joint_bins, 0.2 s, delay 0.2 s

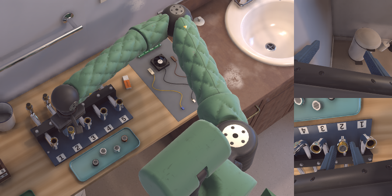R joints 83 34 -88 126 -96 92 -86, 566 -18 937, 0 0 -100, 4 100 0, 34. L joints -38 -5 28 134 -127 54 -54, 392 375 663, 82 -21 -53, -30 -95 -8, 110. Torso joints 638. Camera -104 410 2453, 32 -40 -86, -72 -69 5

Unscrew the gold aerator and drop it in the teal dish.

126 128 130 128 128 129 212 80 128 128 128 128 128 128 128 255 127
